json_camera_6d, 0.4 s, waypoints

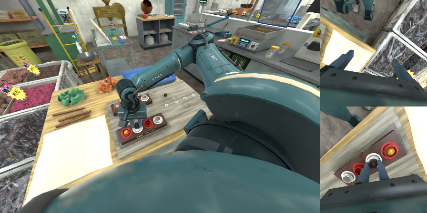R -111 88 512, 0 69 73, -100 7 -6, 23. L -392 217 159, 0 68 73, -68 54 -50, 110. Base. Head -47 47. Camera 510, 0 -68 -73
{"right": {"position": [-0.111, 0.088, 0.512], "rotation": [0.090, 0.723, -0.684, -0.996, 0.069, -0.059], "gripper": 0.023}, "left": {"position": [-0.392, 0.217, 0.159], "rotation": [0.733, 0.498, -0.464, -0.681, 0.536, -0.500], "gripper": 0.110}, "base": [0.000, 0.000, 0.000], "head": [-0.822, 0.821]}

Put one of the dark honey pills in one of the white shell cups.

{"right": {"position": [-0.111, 0.090, 0.514], "rotation": [0.090, 0.724, -0.684, -0.996, 0.069, -0.059], "gripper": 0.038}, "left": {"position": [-0.392, 0.217, 0.159], "rotation": [0.733, 0.498, -0.464, -0.681, 0.536, -0.500], "gripper": 0.110}, "base": [0.000, 0.000, 0.000], "head": [-0.821, 0.821]}
